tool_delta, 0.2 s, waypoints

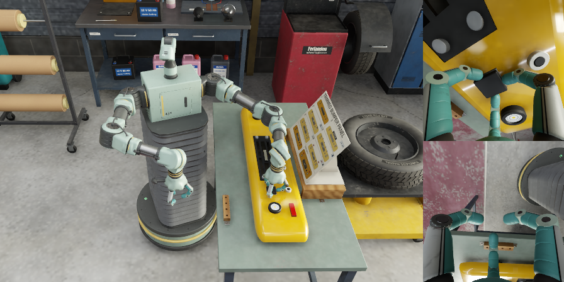R -130 1254 1078, 0 100 0, 41 0 91, 38, tips 0 -27 133, 23 14 133, -23 14 132. L 312 1315 1179, -1 100 0, 100 1 4, 42, tips 0 25 131, 29 -12 133, -28 -12 134. Base. Camera 1382, 1 65 76, 100 -2 0

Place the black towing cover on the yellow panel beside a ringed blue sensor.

R500500500500500500501t500500500i500500499m500500500 L500500501499501501508t500505501i505497504m495496503 B500500500
